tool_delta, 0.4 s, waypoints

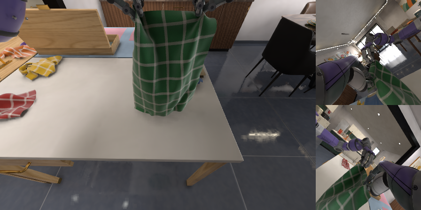R 104 75 348, -43 87 24, -86 -47 18, 0, tips 13 49 120, 23 53 125, 4 57 125, -12 50 122. L -51 75 347, 44 87 21, -87 47 -15, 0, tips 18 -39 124, 22 -54 127, 5 -49 125, -12 -47 122. Base. Head 0 50. Camera 1246, 0 77 64, 100 0 0

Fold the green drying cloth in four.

R490502502501496507500t505523486i497481491m500489495r500501500 L490499502498496493500t502466481i496527487m500511494r500499500 B500500500 E501499
